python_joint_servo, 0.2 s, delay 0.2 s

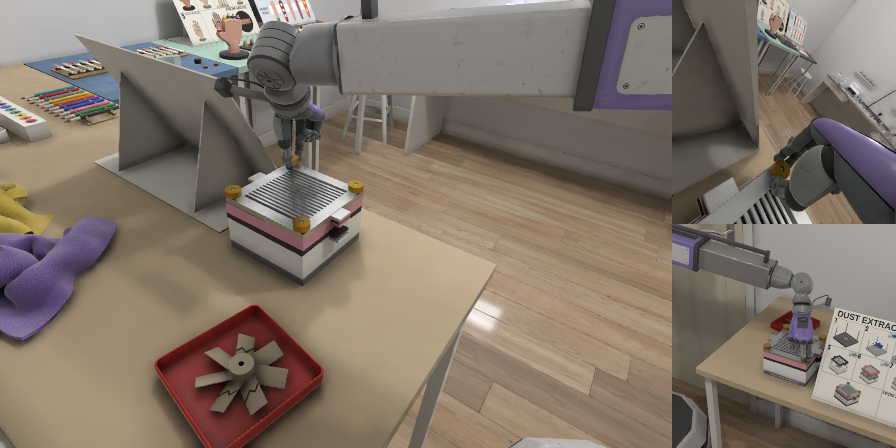R joints -6 81 223 -37 -72 83, 797 -25 877, 0 0 -100, 38 -92 0, 16, tips 14 32 122, 24 62 123, 6 64 123, -8 28 66, -17 31 57. Torso joints 695. Base. Camera 391 517 1216, 40 -71 -58, -85 -52 5
arm.servo_j([-0.103, 1.405, 0.223, -0.650, -1.265, 1.440])
arm.gripper.move(0.016)
arm.move_thumb(0.014, 0.032, 0.122)
arm.move_index(0.024, 0.062, 0.123)
arm.move_middle(0.006, 0.064, 0.123)
arm.move_ring(-0.008, 0.028, 0.066)
arm.move_little(-0.017, 0.031, 0.057)
torso.move(0.695)
base.move(0.000, 0.000, 0.000)

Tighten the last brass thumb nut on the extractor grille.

arm.servo_j([-0.085, 1.402, 0.201, -0.618, -1.125, 1.238])
arm.gripper.move(0.015)
arm.move_thumb(0.014, 0.030, 0.122)
arm.move_index(0.024, 0.063, 0.123)
arm.move_middle(0.006, 0.065, 0.123)
arm.move_ring(-0.008, 0.028, 0.067)
arm.move_little(-0.016, 0.031, 0.057)
